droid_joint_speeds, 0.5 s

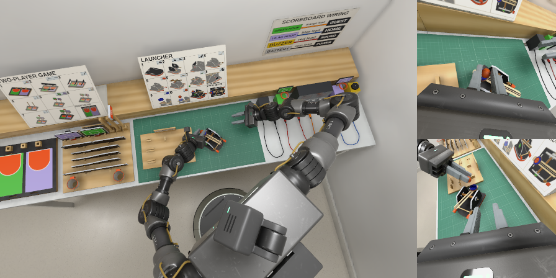R joints 11 73 -56 108 -5 5 -129, 438 -357 131, 57 60 -57, 72 -69 0, 28. L joints 41 0 -71 70 -27 -24 -121, 514 -191 94, 29 -73 -62, -83 -52 22, 20. Torso joints 903. Base. Camera 177 57 1385, 21 -19 -96, -67 -74 0

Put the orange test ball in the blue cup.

[0.00, 0.00, 0.00, 0.00, 0.00, 0.00, 0.00, 0.74, 0.02, -0.04, -0.01, -0.12, -0.02, 0.10, -0.03, 1.00, 0.000, 0.000, 0.000, 0.000]
